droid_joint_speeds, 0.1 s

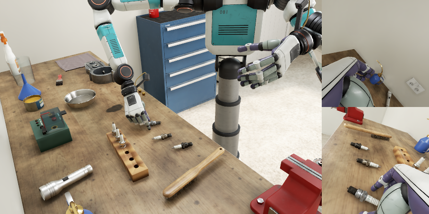R joints -61 101 7 115 152 2 -56, 322 -320 15, -12 27 -96, 95 32 -2, 24, tips 20 13 124, 21 73 124, 6 30 89, -8 25 78, -18 28 74. L joints 36 27 -18 116 66 -64 78, 519 21 368, -6 -97 -23, -98 2 19, 93, tips 15 10 122, 21 -103 119, 4 -105 123, -13 -106 119, -28 -101 98. Torso joints 548. Camera 1175 -19 621, -83 -23 -51, -22 97 -7

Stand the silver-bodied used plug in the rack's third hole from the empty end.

[0.01, 0.01, -0.01, 0.00, 0.00, 0.01, 0.00, 0.90, 0.009, -0.028, 0.002, 0.000, 0.000, 0.000, 0.000, 0.000, 0.000, 0.000, 0.000, 0.000, 0.000, 0.000, 0.000, 0.00, 0.00, 0.00, -0.01, 0.01, 0.00, -0.01, 0.00, 0.000, 0.000, 0.000, 0.000, 0.000, 0.000, 0.000, 0.000, 0.000, 0.000, 0.000, 0.000, 0.000, 0.000, 0.000, 0.000]
